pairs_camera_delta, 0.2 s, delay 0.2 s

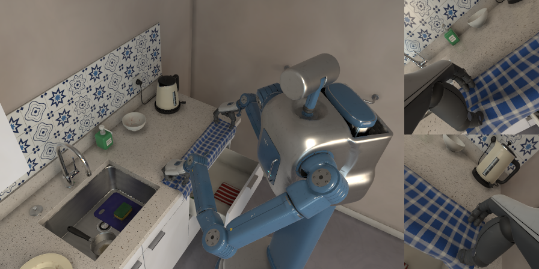R 145 -70 2251, -7 71 70, -86 -39 32, 77, tips 21 17 177, 34 115 178, 9 115 178, -14 57 94, -30 55 85. L -136 249 1892, -6 71 70, 86 40 -33, 69, tips 22 -25 176, 33 -116 178, 9 -115 178, -14 -57 94, -31 -56 84. Camera 2432, 5 -73 -68

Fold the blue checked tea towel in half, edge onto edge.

R: position x=-2 y=+0 z=+2 rotation rx=-2.2 ry=+2.4 rz=-2.1 grip=+1 thumb thumb_x=+0 thumb_y=+0 thumb_z=+0 index index_x=+0 index_y=+0 index_z=+0 middle middle_x=+0 middle_y=+0 middle_z=+0 ring ring_x=+0 ring_y=+0 ring_z=-1 little little_x=+1 little_y=+0 little_z=+0 | L: position x=-3 y=+0 z=+1 rotation rx=-2.6 ry=+1.9 rz=-2.2 grip=+9 thumb thumb_x=+0 thumb_y=+10 thumb_z=+1 index index_x=+0 index_y=+0 index_z=+0 middle middle_x=+0 middle_y=+0 middle_z=+0 ring ring_x=+0 ring_y=+0 ring_z=-1 little little_x=+0 little_y=+0 little_z=+0
